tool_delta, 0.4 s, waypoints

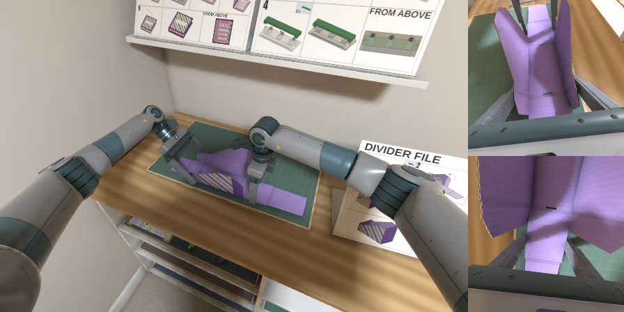R 84 628 487, -1 100 0, 41 0 91, 87. L -124 619 580, 65 70 -29, -41 0 -91, 121. Base. Head 10 43. Camera 650, 0 69 73, 100 0 0

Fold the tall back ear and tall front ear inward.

R500500501500499500488 L533500534501494499489 B500500500
